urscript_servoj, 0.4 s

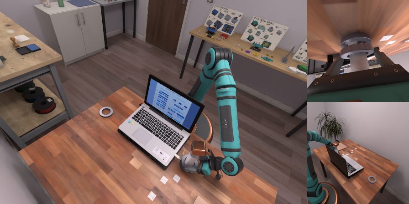R joints -31 5 120 -39 87 137, 553 129 49, -3 -74 -67, 100 -4 0, 91. Base. Camera 1045 27 916, -66 -23 -71, -42 90 11
servoj([-0.5341, 0.0931, 2.0868, -0.6763, 1.5146, 2.3847])
rq_move(45)
set_base([0.000, 0.000, 0.0000])

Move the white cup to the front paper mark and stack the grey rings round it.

servoj([-0.5296, 0.1042, 2.1060, -0.6783, 1.4864, 2.4007])
rq_move(65)
set_base([0.000, 0.000, -0.0001])
